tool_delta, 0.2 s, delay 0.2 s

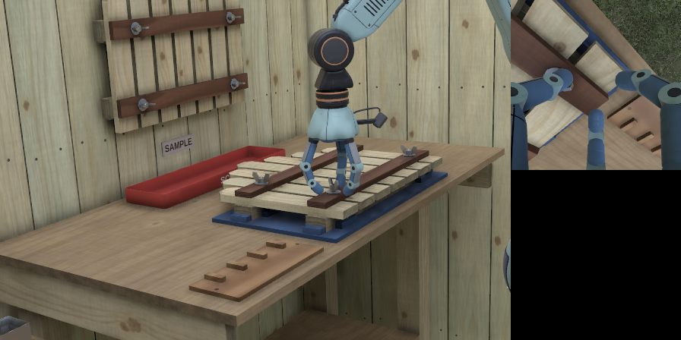R 128 374 1364, 1 100 0, -36 1 -93, 48, tips 0 -35 148, 27 15 147, -27 16 147. Base. Camera 467, -1 24 97, 100 6 0

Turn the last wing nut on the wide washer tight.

R464493501500500500496t500506498i500500500m500500500 B500500500
